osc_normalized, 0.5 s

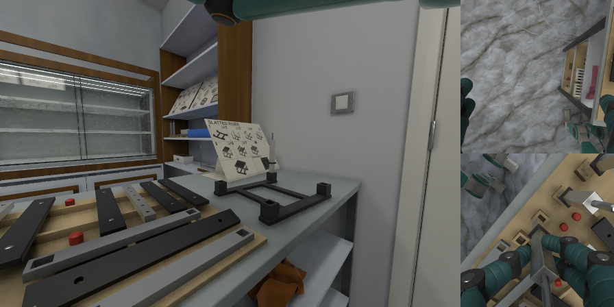R 376 36 173, 1 0 -100, 76 65 1, 9, tips 0 -14 145, 12 12 147, -12 12 147. L 510 465 355, 26 0 -96, -1 -100 0, 126, tips 0 75 145, 12 -74 147, -12 -74 147. Base. Head -46 6. Camera 168 -66 183, 69 -71 -10, -72 -70 0

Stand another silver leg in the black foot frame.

[-0.078, -0.582, 0.237, -0.014, 0.005, -0.023, 1.00, 0.000, 0.000, 0.000, 0.000, 0.000, 0.000, 0.000, 0.000, 0.000, 0.000, 0.000, 0.000, 0.000, 0.000, 0.000, -1.00, 0.000, 0.000, 0.000, 0.000, 0.000, 0.000, 0.000, 0.000, 0.000, 0.000, 0.000, 0.000, 0.000, 0.000]
